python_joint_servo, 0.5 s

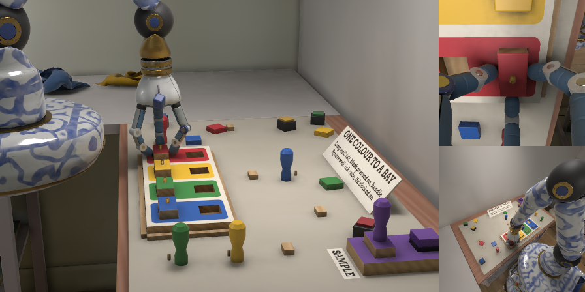R joints -30 23 -16 142 16 15 -150, 339 67 52, 2 -3 -100, -86 50 -3, 38, tips 0 -27 146, 25 14 146, -22 13 145. Torso joints 529. Base. Camera 297 -1231 507, 12 94 -33, 99 -12 0
arm.servo_j([-0.521, 0.410, -0.276, 2.478, 0.287, 0.270, -2.625])
arm.gripper.move(0.038)
arm.move_thumb(0.000, -0.027, 0.146)
arm.move_index(0.025, 0.014, 0.146)
arm.move_middle(-0.022, 0.013, 0.145)
torso.move(0.529)
base.move(0.000, 0.000, 0.000)

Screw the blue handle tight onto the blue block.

arm.servo_j([-0.488, 0.355, -0.328, 2.395, 0.226, 0.405, -2.635])
arm.gripper.move(0.042)
arm.move_thumb(0.000, -0.029, 0.146)
arm.move_index(0.026, 0.015, 0.147)
arm.move_middle(-0.025, 0.014, 0.146)
